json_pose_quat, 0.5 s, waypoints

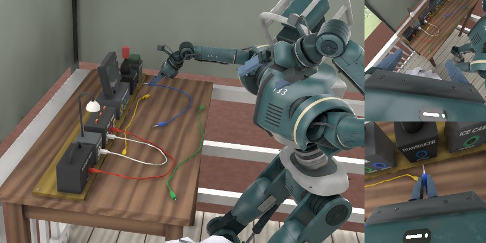R 346 -642 883, 60 -24 -77, -38 -92 -1, 11. L 308 297 1301, 38 -63 -67, -91 -13 -39, 110. Base. Camera 812 1298 1747, -27 -85 -46, -96 26 7
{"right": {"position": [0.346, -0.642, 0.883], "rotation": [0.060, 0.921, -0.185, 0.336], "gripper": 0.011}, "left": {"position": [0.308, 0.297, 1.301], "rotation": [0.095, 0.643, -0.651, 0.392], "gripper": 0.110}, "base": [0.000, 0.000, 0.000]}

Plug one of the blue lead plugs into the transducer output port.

{"right": {"position": [0.355, -0.645, 0.873], "rotation": [0.061, 0.921, -0.185, 0.337], "gripper": 0.000}, "left": {"position": [0.307, 0.297, 1.301]}}
